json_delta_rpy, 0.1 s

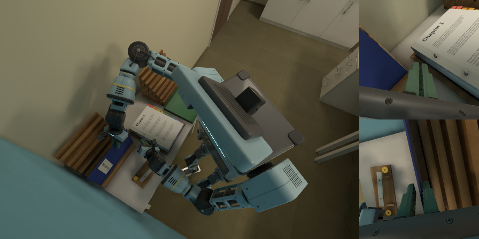R 507 -251 222, 29 19 -94, 57 -82 2, 14. L 370 -259 120, 10 -89 -44, -80 19 -57, 4. Base. Camera 400 170 1126, -26 -41 -87, -90 44 6

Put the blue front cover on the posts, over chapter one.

{"right": {"grip": 0.02}, "left": {"grip": 0.06}}
